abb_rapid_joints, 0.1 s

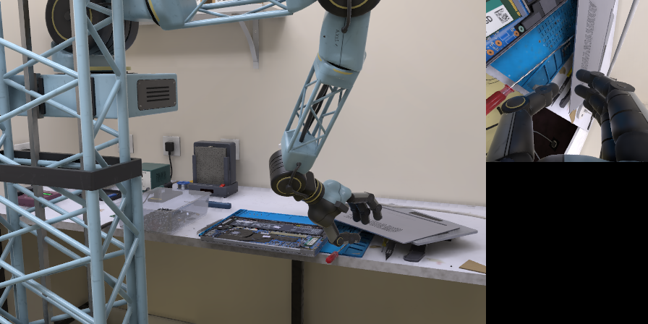R joints 87 79 30 125 -14 -59 -44, 480 -451 68, 65 -46 -60, 49 -34 80, 28, tips 0 -27 176, 30 24 178, 0 24 178, -30 45 178. Torso joints 673. Camera -780 -683 458, 90 39 -17, 40 -92 -1
MoveAbsJ [87.0,79.4,30.0,125.3,-13.8,-58.8,-44.3], vmax, fine, tool0;
g_MoveTo 27.8;
Set_thumb [0.0,-26.8,176.0];
Set_index [30.3,24.2,178.4];
Set_middle [0.0,24.3,178.1];
Set_ring [-30.3,44.7,178.1];
Set_torso [672.6];

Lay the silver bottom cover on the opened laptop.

MoveAbsJ [86.6,80.1,30.0,124.0,-14.1,-58.4,-44.0], vmax, fine, tool0;
g_MoveTo 28.0;
Set_thumb [0.0,-27.3,176.2];
Set_index [30.3,24.8,178.4];
Set_middle [0.0,24.7,177.9];
Set_ring [-30.3,32.8,178.1];
